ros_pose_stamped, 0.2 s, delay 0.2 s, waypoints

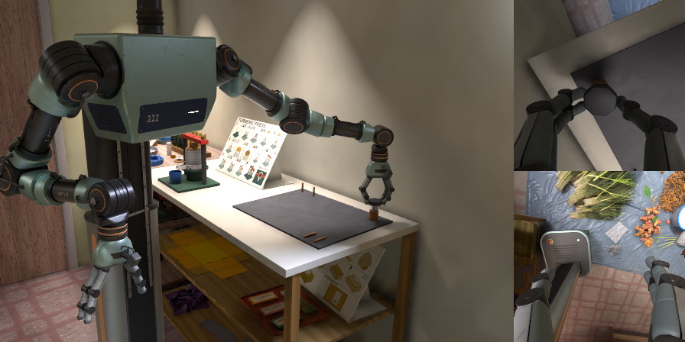R 185 -260 897, 0 -6 -100, 1 -100 6, 126, tips 0 -75 146, 12 74 147, -12 74 147. L 407 700 905, 0 0 -100, -69 -73 0, 41, tips 0 31 145, 12 -27 146, -12 -26 147. Base. Camera 923 -771 1426, -56 79 -27, 81 58 1
right_pose: {position: {x: 0.1851, y: -0.2600, z: 0.8974}, orientation: {x: 1.000, y: 0.005, z: 0.001, w: 0.031}}
right_gripper: {position: 0.1261}
right_thumb: {thumb_x: 0.0000, thumb_y: -0.0749, thumb_z: 0.1456}
right_index: {index_x: 0.0115, index_y: 0.0737, index_z: 0.1467}
right_middle: {middle_x: -0.0115, middle_y: 0.0737, middle_z: 0.1467}
left_pose: {position: {x: 0.4074, y: 0.6998, z: 0.9047}, orientation: {x: 0.929, y: -0.370, z: 0.001, w: 0.001}}
left_gripper: {position: 0.0406}
left_thumb: {thumb_x: 0.0000, thumb_y: 0.0314, thumb_z: 0.1452}
left_index: {index_x: 0.0115, index_y: -0.0267, index_z: 0.1465}
left_middle: {middle_x: -0.0115, middle_y: -0.0258, middle_z: 0.1466}
base: {forward: 0.0000, left: 0.0000, turn_left: 0.000}

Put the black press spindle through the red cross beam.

right_pose: {position: {x: 0.1854, y: -0.2606, z: 0.8971}, orientation: {x: 1.000, y: 0.005, z: 0.003, w: 0.030}}
right_index: {index_x: 0.0115, index_y: 0.0736, index_z: 0.1468}
right_middle: {middle_x: -0.0115, middle_y: 0.0736, middle_z: 0.1468}
left_pose: {position: {x: 0.4068, y: 0.6988, z: 0.9454}, orientation: {x: 0.929, y: -0.370, z: 0.001, w: 0.001}}
left_gripper: {position: 0.0269}
left_thumb: {thumb_x: 0.0000, thumb_y: 0.0156, thumb_z: 0.1406}
left_index: {index_x: 0.0115, index_y: -0.0128, index_z: 0.1425}
left_middle: {middle_x: -0.0115, middle_y: -0.0119, middle_z: 0.1426}
base: {forward: 0.0002, left: 0.0000, turn_left: -0.001}
